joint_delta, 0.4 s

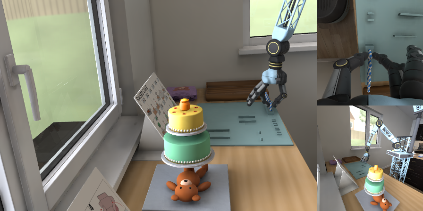R joints 25 41 6 121 -3 14 -38, 598 -176 846, 9 3 -100, 93 35 9, 7, tips 0 -17 175, 30 107 171, 0 14 178, -30 106 170. Torso joints 557. Camera 235 1447 1398, 51 -81 -31, -86 -51 -9

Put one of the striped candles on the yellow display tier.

R501473504505502523502493t500506498i500493503m500490496r500492505
